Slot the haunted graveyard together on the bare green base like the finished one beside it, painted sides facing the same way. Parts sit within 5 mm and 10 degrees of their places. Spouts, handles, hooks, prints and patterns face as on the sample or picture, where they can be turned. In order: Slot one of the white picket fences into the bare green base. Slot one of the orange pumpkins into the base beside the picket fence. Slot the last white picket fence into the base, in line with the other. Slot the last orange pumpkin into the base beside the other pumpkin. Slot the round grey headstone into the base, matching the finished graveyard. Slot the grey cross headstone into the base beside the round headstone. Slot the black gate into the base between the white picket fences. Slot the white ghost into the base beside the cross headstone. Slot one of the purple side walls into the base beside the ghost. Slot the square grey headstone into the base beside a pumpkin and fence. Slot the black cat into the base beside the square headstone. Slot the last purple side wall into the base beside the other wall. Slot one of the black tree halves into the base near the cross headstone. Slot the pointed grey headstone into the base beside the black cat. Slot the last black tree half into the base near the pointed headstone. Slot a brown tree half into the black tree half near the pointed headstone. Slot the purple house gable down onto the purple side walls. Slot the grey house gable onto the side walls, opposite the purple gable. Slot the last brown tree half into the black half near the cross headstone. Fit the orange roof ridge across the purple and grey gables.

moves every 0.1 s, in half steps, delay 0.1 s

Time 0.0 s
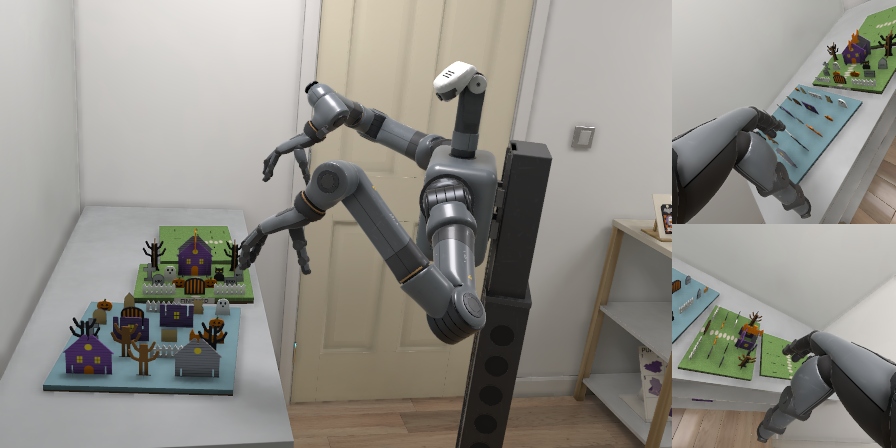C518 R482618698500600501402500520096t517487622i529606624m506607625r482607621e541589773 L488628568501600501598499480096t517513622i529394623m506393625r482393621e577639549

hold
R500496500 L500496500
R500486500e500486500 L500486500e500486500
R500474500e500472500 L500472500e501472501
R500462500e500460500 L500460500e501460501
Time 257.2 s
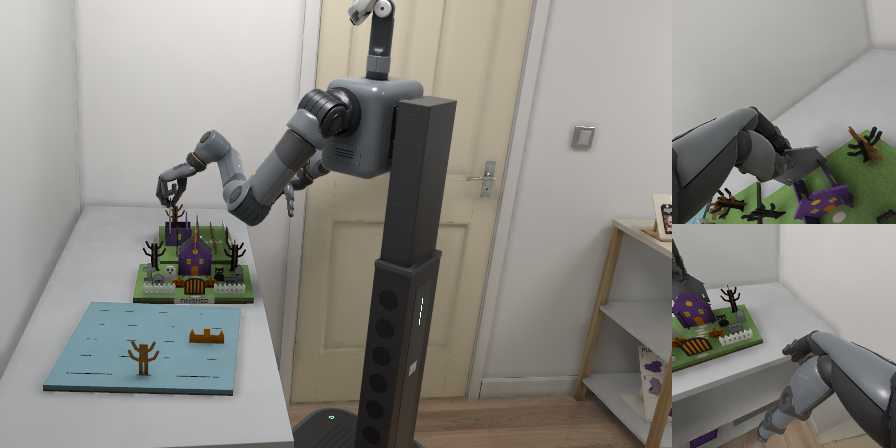C518 R470671789482585451413510549096t517487622i529606623m506607625r482607621e571590835 L395655734493600499597507524000t517460623i524447625m506447624r486457556e461627660

L500516500
L501516499500500500500
L501516499
L501516501
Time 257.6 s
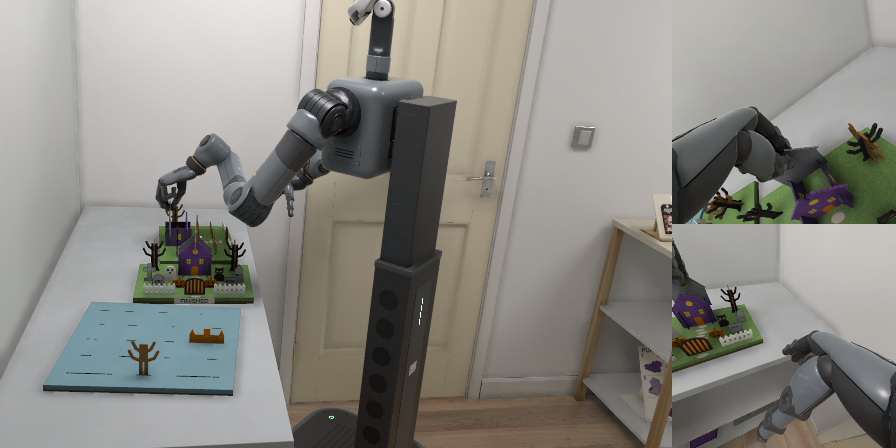C518 R470671789482585451413510549096t517487622i529606623m506607625r482607621e571590835 L395657734492600499597508524000t517460623i524447625m506447624r486457556e462627660

L501516501
L500516500
L500512500
L500512500
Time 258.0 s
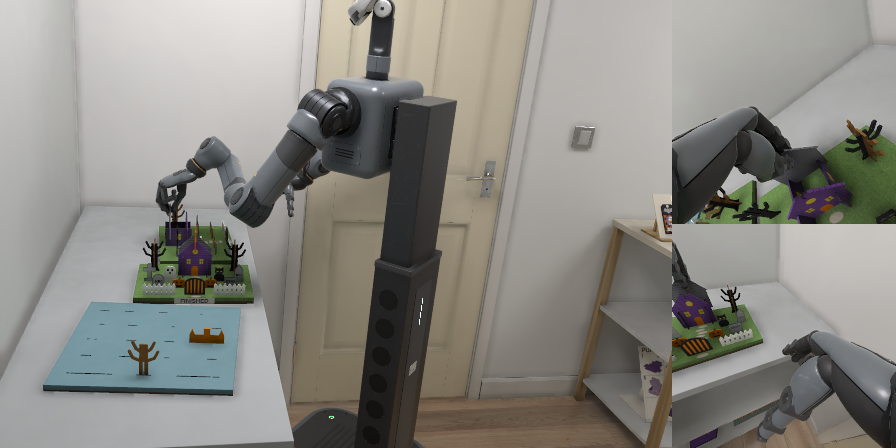C518 R470671789482585451413510549096t517487622i529606623m506607625r482607621e571590835 L395659734492600499597508524000t517460623i524447625m506447624r486457556e463627660

hold
hold
hold
hold
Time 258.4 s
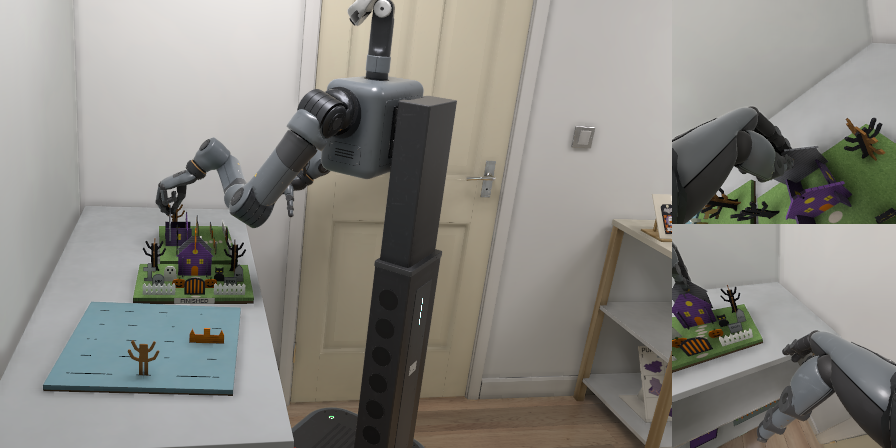C518 R470671789482585451413510549096t517487622i529606623m506607625r482607621e571590835 L394660734492600499597508524000t517460623i524447625m506447624r486457556e463627660

Lt502486495i499509496m500505498
L501504499t499500500i500501500m500501500
Lt500501500i500499500m500499500
L500502500t500501500i500498500m500498500
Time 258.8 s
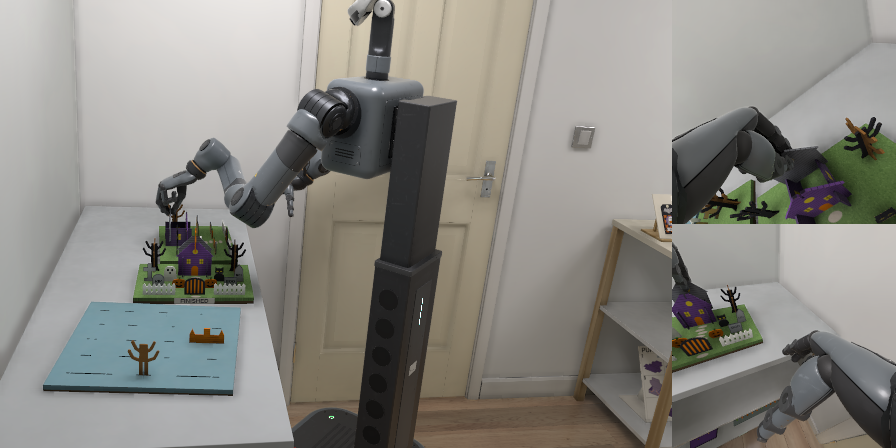C518 R470671789482585451413510549096t517487622i529606623m506607625r482607621e571590835 L395660734492600499597508524000t516462623i524446625m506446624r486457556e463627660

L500500500t501501500i500498500m500498500
L500496500t500502500i500497500m500497500e494494497
L500488500t500509500i501491500m500492500r500502504
L500482500t500510500i501491500m500491500r500503506
